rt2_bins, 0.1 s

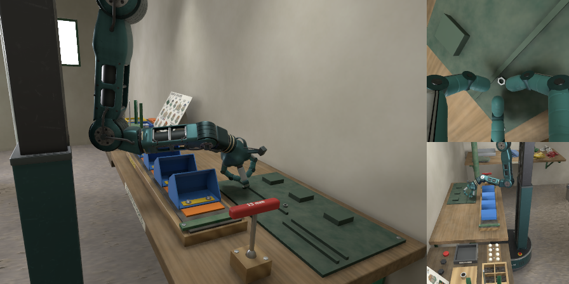R 438 -72 888, 45 6 -89, -89 -12 -45, 25, tips 0 -21 136, 19 11 137, -18 10 137. Base. Camera -74 -758 1242, 47 84 -26, 88 -48 4

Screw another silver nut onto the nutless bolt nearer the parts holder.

0 131 129 122 128 128 128 211 128 128 128 128 128 128 128 128 128 128 128 128
